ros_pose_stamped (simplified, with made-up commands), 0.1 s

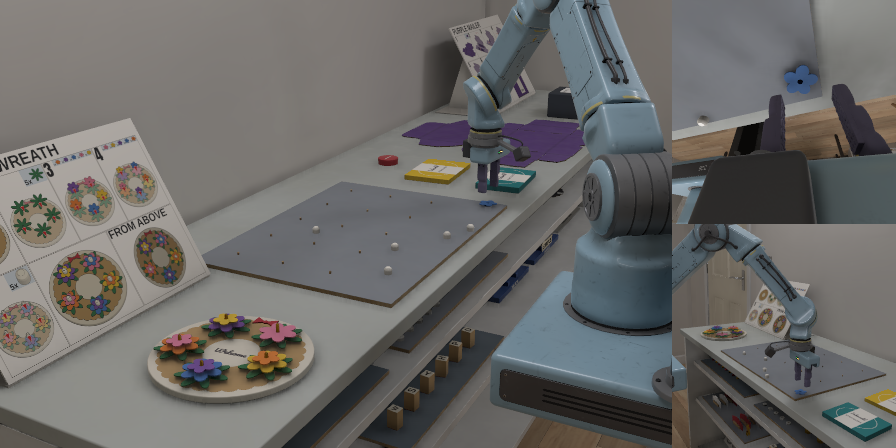R 429 -407 55, 0 1 -100, -10 -100 -1, 43. Base. Camera -142 1138 563, 48 -81 -34, -86 -51 -3
pose: {position: {x: 0.4285, y: -0.4074, z: 0.0549}, orientation: {x: -0.999, y: 0.049, z: 0.001, w: 0.003}}
gripper: {position: 0.0430}
base: {forward: 0.0000, left: 0.0000, turn_left: 0.000}

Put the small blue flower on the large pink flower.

pose: {position: {x: 0.4275, y: -0.4059, z: 0.0439}, orientation: {x: -0.999, y: 0.049, z: 0.001, w: 0.003}}
